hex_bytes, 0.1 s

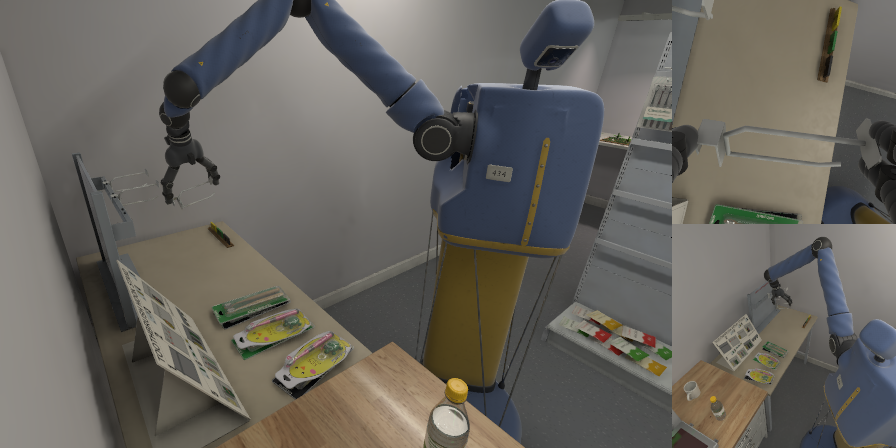R -455 412 1126, -8 93 36, 68 -21 70, 136, tips 0 -81 178, 15 79 179, -15 76 179. Base. Camera 1582, 1 43 90, 100 -2 0

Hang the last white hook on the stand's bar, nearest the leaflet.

85076A73C7F78EF837350800800800800800800800800800800800800
